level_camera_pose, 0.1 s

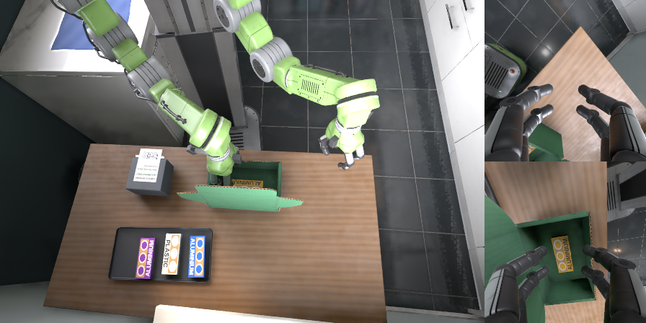R -106 750 247, 1 100 -2, 22 2 98, 53, tips 19 -35 147, 18 35 147, -18 34 147, -18 -35 147. L 220 749 290, 9 99 -11, 60 -14 -78, 38, tips 18 27 147, 18 -27 147, -18 -27 147, -18 27 147. Base. Camera 1717, -8 94 35, 100 8 0
R474687312501600498522502598053t500500500i500500500m500500500r500500500 L555687323509599489560486422038t500500500i500500500m500500500r500500500 B500500500

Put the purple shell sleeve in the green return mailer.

R460687315501600498537502593054 Lt500500499
